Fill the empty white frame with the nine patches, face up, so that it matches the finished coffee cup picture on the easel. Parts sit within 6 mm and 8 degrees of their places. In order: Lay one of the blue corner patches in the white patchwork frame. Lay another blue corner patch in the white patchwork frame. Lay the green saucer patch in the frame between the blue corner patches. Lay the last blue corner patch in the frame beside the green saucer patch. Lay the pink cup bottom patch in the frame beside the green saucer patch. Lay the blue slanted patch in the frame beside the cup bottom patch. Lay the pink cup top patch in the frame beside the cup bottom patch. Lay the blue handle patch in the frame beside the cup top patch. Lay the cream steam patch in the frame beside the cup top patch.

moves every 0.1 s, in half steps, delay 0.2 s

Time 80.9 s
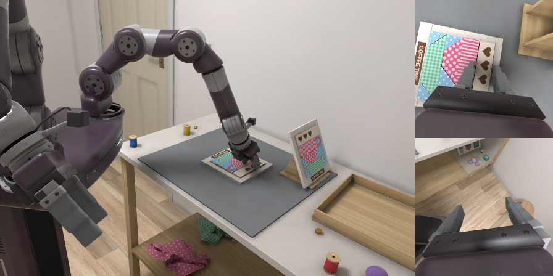C526 R462587345565573479520457412094e409495402 L548651506540584537570498428041e488544488

L459434464500500500520
L452424460
L454426461502500501524
L461436465
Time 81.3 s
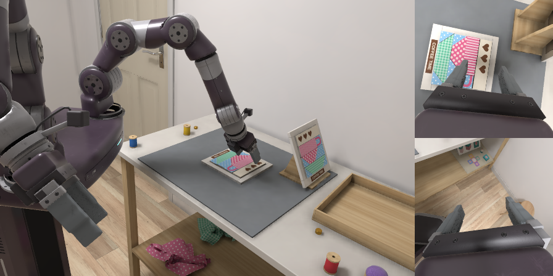C526 R462587345565573479520457412094e409495402 L543639500541583537569498428069e483534486

L470452473
L479470484499498502500
L488484492
hold
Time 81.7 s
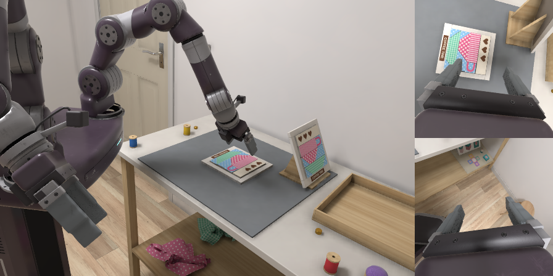C526 R462587344565573479520457412094e409495402 L535627493541583538569498428093e474523482

L497498501
hold
hold
hold
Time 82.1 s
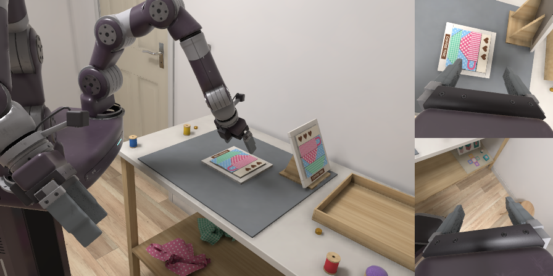C526 R462587345565573479520457412094e409495402 L534625493540584538570498429093e472521481

hold
hold
hold
hold
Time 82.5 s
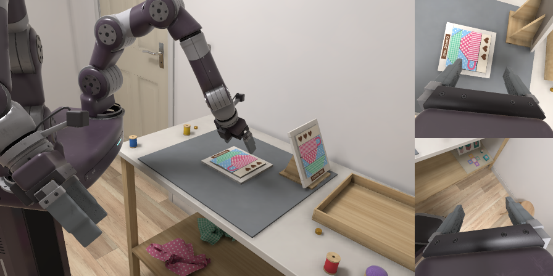C526 R462587345565573479520457412094e409495402 L534625493540584538570499429093e472521481

hold
hold
hold
hold
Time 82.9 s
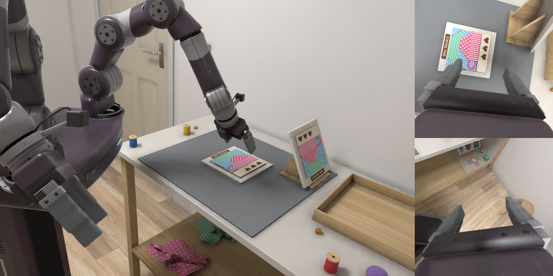C526 R462587345565573479520457412094e409495402 L534625493540584538570499429093e472521481

done
